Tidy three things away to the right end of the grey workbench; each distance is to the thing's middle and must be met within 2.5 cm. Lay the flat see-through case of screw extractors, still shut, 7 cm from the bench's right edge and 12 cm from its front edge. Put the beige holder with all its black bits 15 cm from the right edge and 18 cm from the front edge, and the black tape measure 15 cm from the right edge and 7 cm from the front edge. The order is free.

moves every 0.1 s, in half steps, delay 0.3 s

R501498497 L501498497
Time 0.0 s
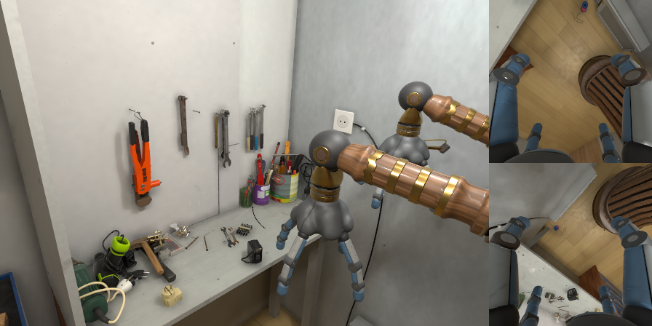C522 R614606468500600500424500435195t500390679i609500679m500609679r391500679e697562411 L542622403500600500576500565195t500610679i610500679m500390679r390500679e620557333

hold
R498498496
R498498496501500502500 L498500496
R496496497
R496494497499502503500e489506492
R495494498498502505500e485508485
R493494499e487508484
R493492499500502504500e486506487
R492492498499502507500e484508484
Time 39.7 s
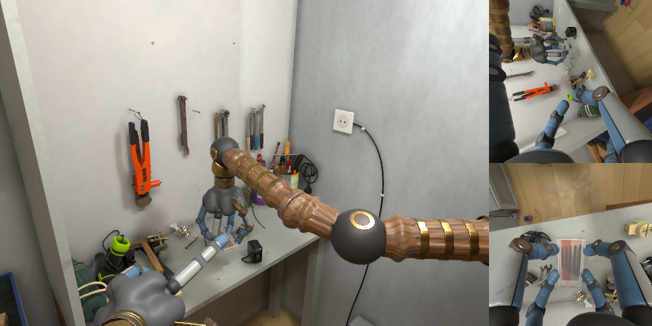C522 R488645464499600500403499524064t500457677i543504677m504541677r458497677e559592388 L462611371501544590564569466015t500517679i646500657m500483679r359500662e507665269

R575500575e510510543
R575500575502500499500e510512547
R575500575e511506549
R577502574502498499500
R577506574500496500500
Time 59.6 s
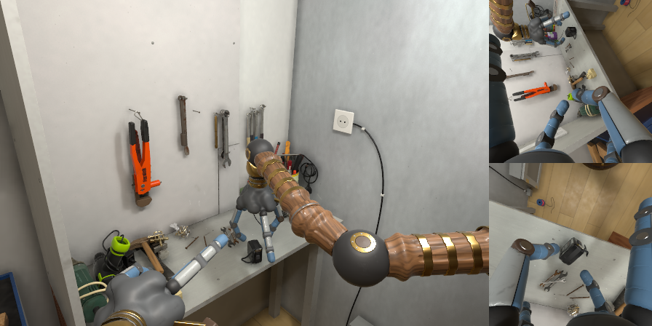C522 R511649473500600500403500474066t500457679i645500659m500542678r355500658e559600382 L462611371501544590564569466015t500517679i646500657m500483679r359500662e508665269

R499532498500496500500t500504499m500496499r501500501
R500544500500496500500t500502500m500499500r499500500
R501546502t500502499m500497499
R502538499t500507498i499500501m500490497r504500504e503516501
R502528499t500502500i502500498m500498500r501500500e504510498
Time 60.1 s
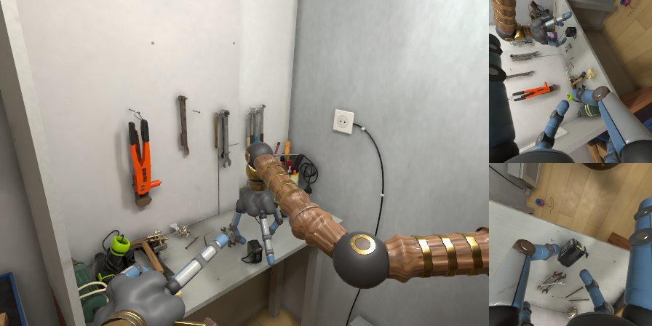C522 R511653472500600500404500472061t500460679i644500659m500540679r355500658e560602383 L462611371501544590564569466015t500517679i646500657m500483679r359500662e508665269

R502512499t500506498i499500500m500492497r502500501
Rt500496501i503500497m500505502r496500496
Ri504500496r497500497
Ri503500497r497500497
Rt500501501i504500496m500500501r494500495
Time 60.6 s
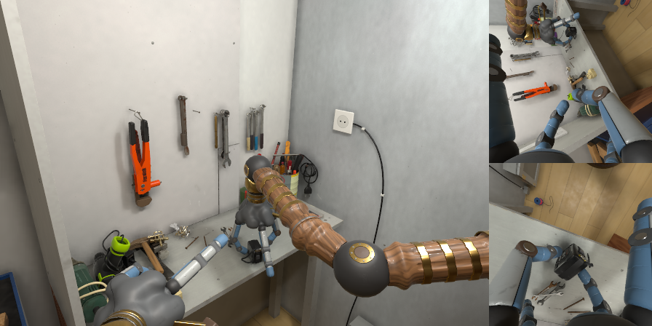C522 R511662473500600500404500472050t500465678i643500660m500534677r359500662e561607382 L462611371501544590564569466015t500517679i646500657m500483679r359500662e508665269

Rt500508501m500492501
Rt500511500m500489500r493500494
Rt500512500m500488500
Rm500493499
Rt500505498i504500496m500492497r501500501
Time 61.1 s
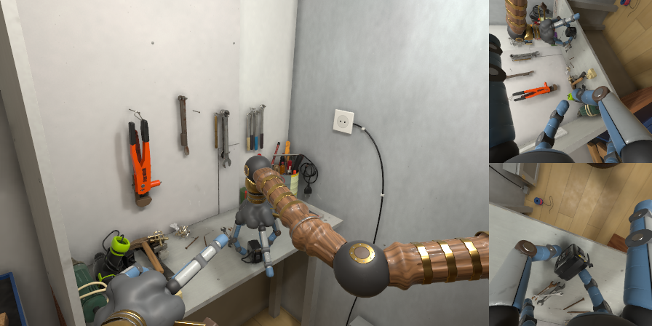C522 R511662472500600500404500472053t500464679i641500662m500536679r358500661e561607382 L462611371501544590564569466015t500517679i646500657m500483679r359500662e508665269

Rt500510494i501500499m500484492r504500504
Rt500516490i497500502m500476486r508500507
Rt500516491i495500504m500476486r509500508
R503488501t500516492i494500504r508500506
R503476501i496500503m500477487r509500506
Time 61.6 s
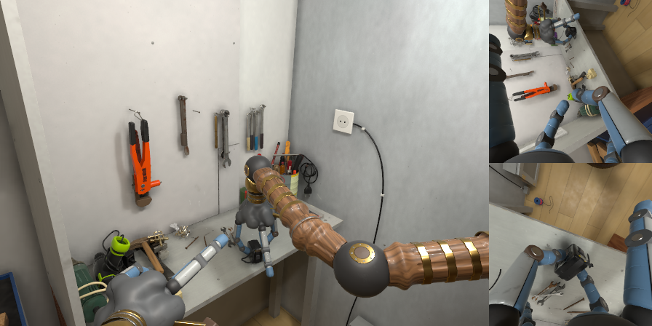C522 R511662472500600500404500472030t500475678i640500663m500525678r355500659e561607382 L462611371501544590564569466015t500517679i646500657m500483679r359500662e508665269

R502466499r508500506
R502462499r508500505
R504466500i500500499r508500505
R504476500i499500500r502500501
hold
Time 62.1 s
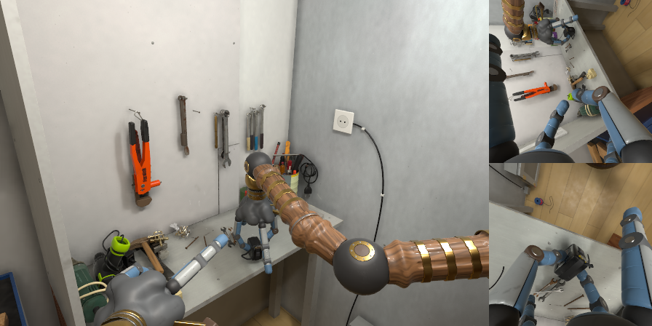C522 R510658472500600500404500472028t500476678i629500671m500524677r368500669e560605382 L462611371501544590564569466015t500517679i646500657m500483679r359500662e508665269

Ri494500503
Ri493500504
hold
R505496502i494500503
R513496511500498500500
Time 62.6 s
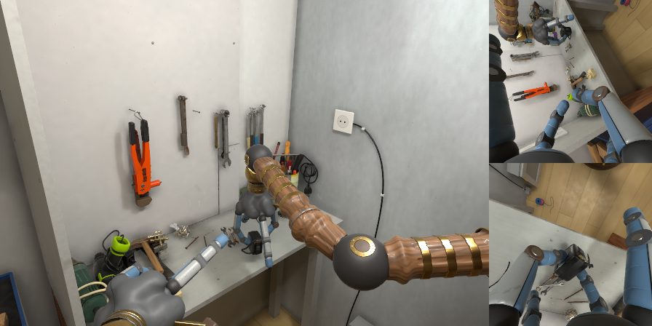C522 R511654472500600500404500472028t500476678i628500671m500524677r377500675e560603383 L462611371501544590564569466015t500517679i646500657m500483679r359500662e508665269

R524496523500494500500e501498515
R538496536500492500500i497500501e503500521
R551494547500490500500e504504532
R562496560500486500500i497500501e506506540
R571496568500484500500e507502546
